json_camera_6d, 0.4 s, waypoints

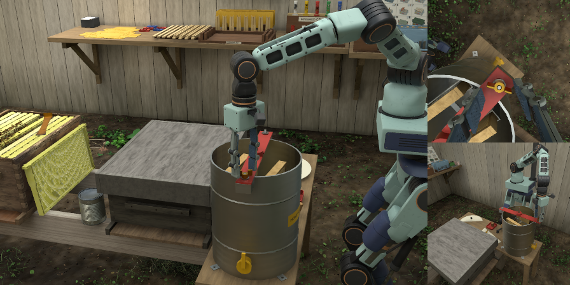R 84 65 1340, 3 92 40, -76 28 -59, 52. Base. Camera 1000, -2 -92 -40
{"arm": {"position": [0.084, 0.065, 1.340], "rotation": [0.654, 0.288, -0.700, -0.756, 0.281, -0.591], "gripper": 0.052}, "base": [0.000, 0.000, 0.000]}

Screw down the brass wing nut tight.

{"arm": {"position": [0.084, 0.065, 1.340], "rotation": [0.998, -0.049, 0.040, 0.056, 0.397, -0.916], "gripper": 0.025}, "base": [0.000, 0.000, -0.001]}
